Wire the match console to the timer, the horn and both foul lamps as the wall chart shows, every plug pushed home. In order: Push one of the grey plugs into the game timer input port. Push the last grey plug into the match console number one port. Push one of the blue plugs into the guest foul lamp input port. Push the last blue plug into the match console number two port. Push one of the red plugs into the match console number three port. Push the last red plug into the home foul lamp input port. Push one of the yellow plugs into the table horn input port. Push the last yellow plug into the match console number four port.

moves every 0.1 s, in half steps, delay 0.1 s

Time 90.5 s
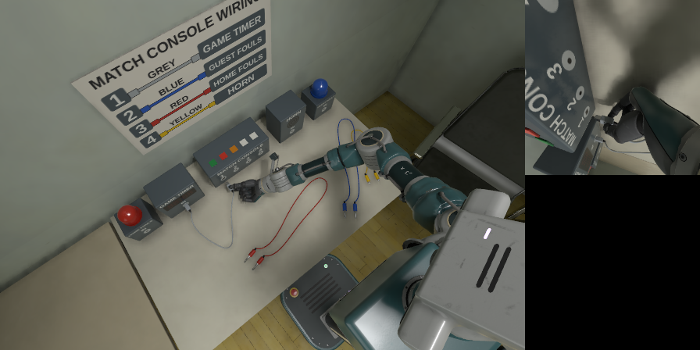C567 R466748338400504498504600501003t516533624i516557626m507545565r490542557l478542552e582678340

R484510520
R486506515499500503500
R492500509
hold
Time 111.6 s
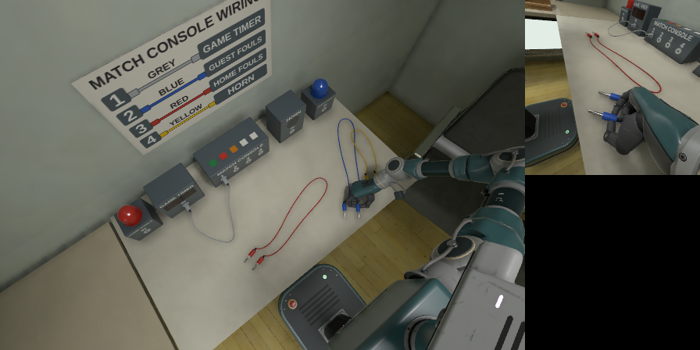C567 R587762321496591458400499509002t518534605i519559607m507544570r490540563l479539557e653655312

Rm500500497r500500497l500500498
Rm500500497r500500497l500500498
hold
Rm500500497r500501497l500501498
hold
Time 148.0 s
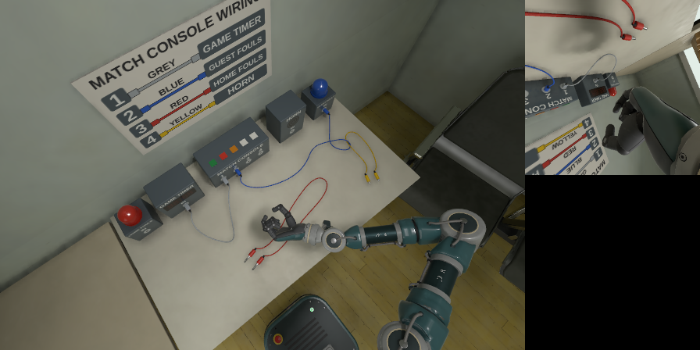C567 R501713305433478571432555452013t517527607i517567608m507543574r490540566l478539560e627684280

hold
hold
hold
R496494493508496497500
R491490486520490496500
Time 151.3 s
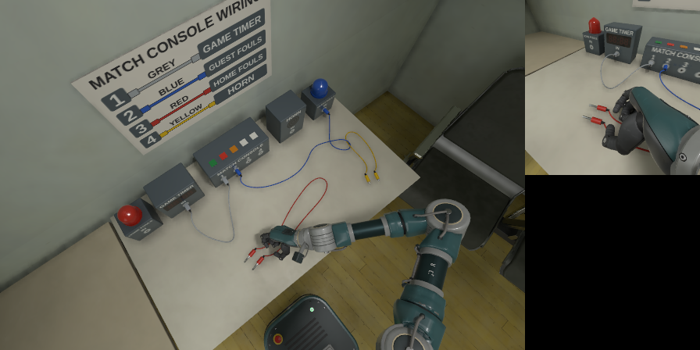C567 R503743277463583458425500566013t517527606i517567608m507543574r490540566l478539560e619682287

hold
hold
R489512491505500496500t500501500i500499500e482502510
R478528484508498493500
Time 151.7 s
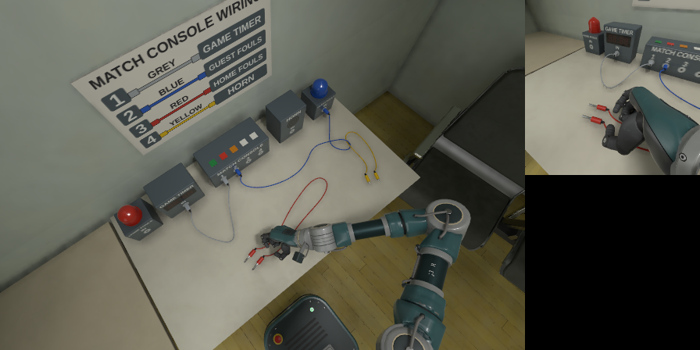C567 R503744277463583458425500566013t517527607i517567608m507543574r490540566l478539560e619682287

R466544475513498489500
R464552474515500487500
R467554471513500487500
R477550474510500492500
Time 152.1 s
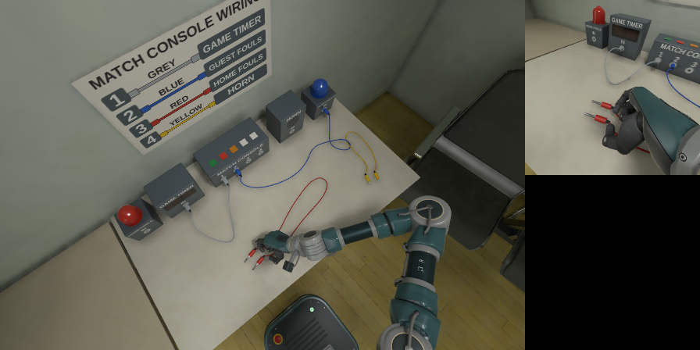C567 R498752273469588464425500566012t517528606i517566608m507543574r490540566l478539560e609687291

R493542479507500496500
R505530484
R507516489
hold
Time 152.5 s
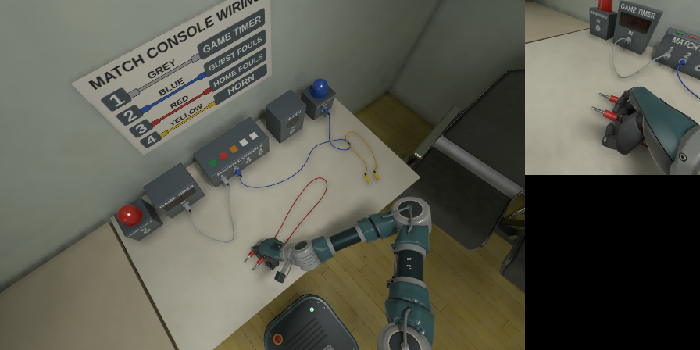C567 R495761270473591468425500566012t517528606i517567608m507543574r490540566l478539560e604694292

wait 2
R501502497
R501504497t500502500i500497500
Rt501504500i501495500
Rt500504500
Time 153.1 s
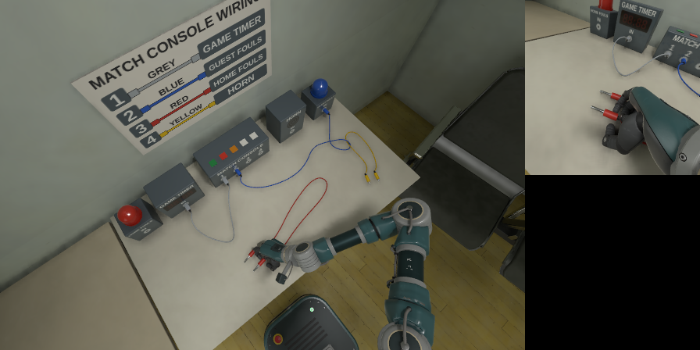C567 R496761269472591468425500566010t517529606i517565608m507543574r490540566l478539560e604695292

R499504498t500503500i501495500
R499506498i500495500
Rt500502500i500495500
Rt500499500i500499500
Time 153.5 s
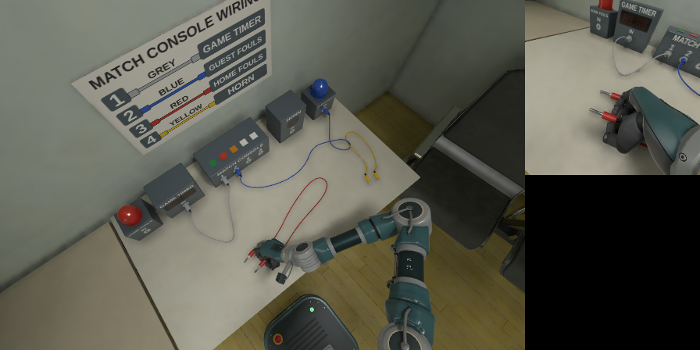C567 R496762269472591468425500566005t518532606i518560608m507543574r490540566l478539560e604695292

Rt500502499i500498499m500500499r500500499l501500499
Rt500504498i501496498m500500497r500500497l501500497
Rt500505498i501496498
Rt500506498i501494498m500500497r500500497l501500497
Rt500505498m500500497r500500497
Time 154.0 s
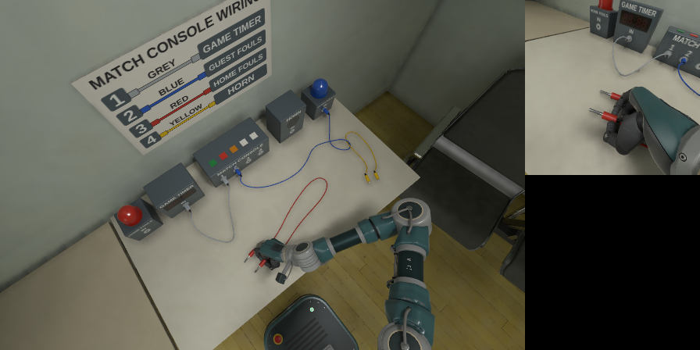C567 R496762269472591469425500566003t518533606i519558607m507543571r490540564l479539557e604695292

R501492497t500507497i501492497m500500497l501501498
R502472499m500500497r500500497l500500498
R501450515499512503500m500500497l500500498
R503438539496530506500t500503499i501495498m500500497r500501497l500500498
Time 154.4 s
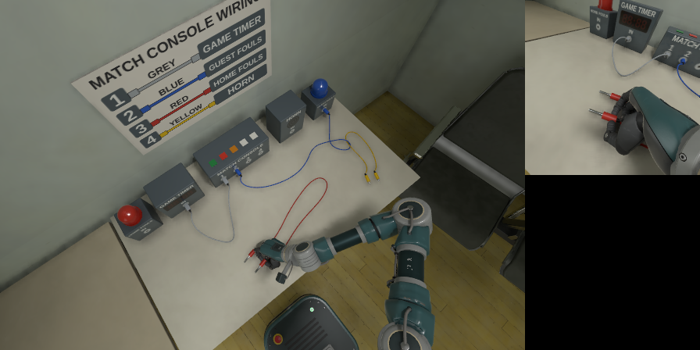C567 R496760270473591468425500566002t518534606i518558608m507543567r490540560l479540555e604694292

R504436564494546508500i501496498m500501498l500501498
R507440578495556510500
R507446584496560512500i501495498r500501499l500501499
R506454587495564510500r500502499
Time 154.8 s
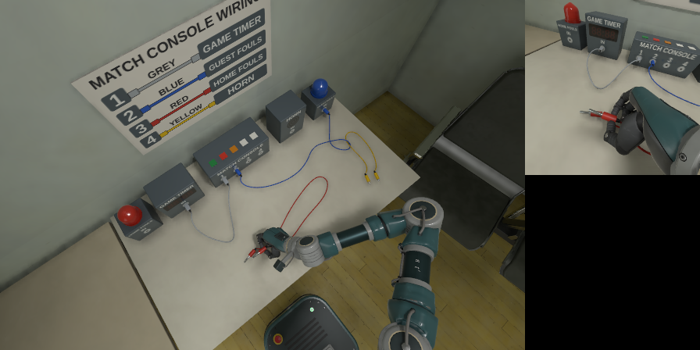C567 R496747281460588475446499584003t518533606i519558608m507544564r490541558l479540552e609690291

R506466589496564508500t500504497i501494497m500501499l500501499e487494506
R504476587499564504500t500505497
R503486585503564501500t500506497i501493496r499501499
R503496583502564499500t500507497i501492496m500500499
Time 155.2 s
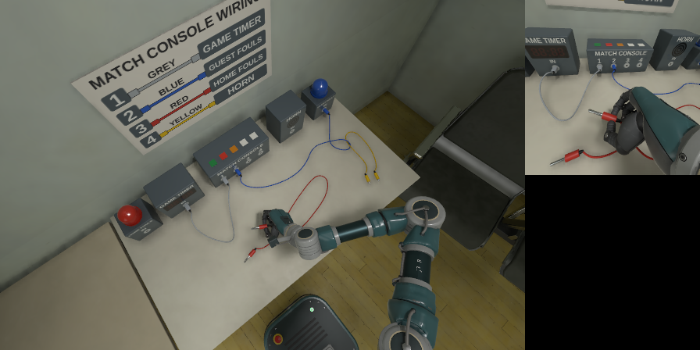C567 R497740300447585493487500599003t518534606i519558608m507545564r490543557l478541551e607690292

R503506585501564497500t501508496i502491495
R501512586498564494500
R501520586497564491500
R499528585494564489500
